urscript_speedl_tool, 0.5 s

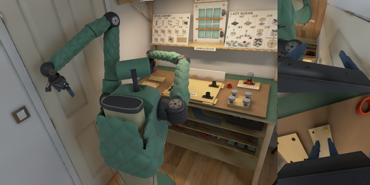R 26 895 1882, 0 100 -1, 54 1 84, 27. L -555 565 1051, 3 94 34, -86 -15 48, 110. Base. Camera 991, -7 51 86, 99 14 0

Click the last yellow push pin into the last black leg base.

speedl(in_tool([0.044, 0.025, 0.038, 0.00, 0.00, 0.00]), a=5) # right
rq_move(193) # right
speedl(in_tool([0.000, -0.001, 0.000, 0.00, 0.00, 0.00]), a=5) # left
rq_move(0) # left
set_base([0.000, 0.000, 0.000])
